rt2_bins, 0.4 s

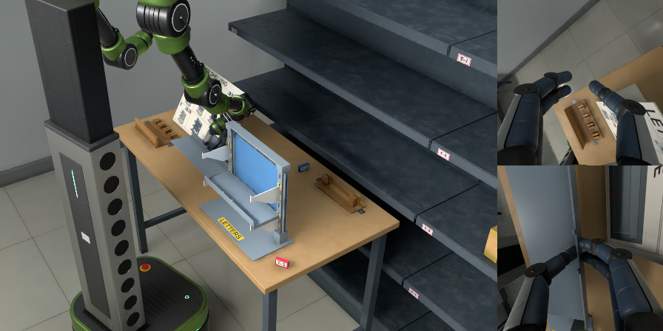R 430 -37 77, -20 31 -93, 92 -27 -29, 0, tips 0 -8 144, 12 6 146, -12 7 146. L 658 404 318, 10 53 -84, 61 -70 -37, 25, tips 0 22 146, 12 -20 146, -12 -20 146. Base. Camera -1016 -1516 1421, 62 54 -57, 66 -75 0

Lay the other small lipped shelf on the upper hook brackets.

0 131 131 134 126 126 119 255 128 128 128 128 128 128 128 128 128 129 122 134 129 132 132 205 128 128 128 128 128 128 128 128 128 128 128 128
